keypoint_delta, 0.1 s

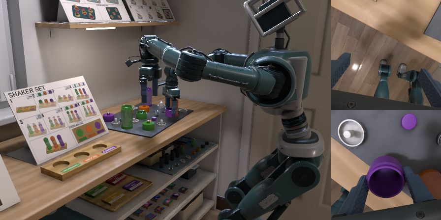R 34 488 1670, -1 100 1, -46 -1 89, 56. L -58 322 1298, 0 100 0, 32 0 95, 110. Base. Camera 558, 0 28 96, 100 -1 0

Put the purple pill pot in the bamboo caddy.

R550473511497500508506501491 L501500500499499500499499501
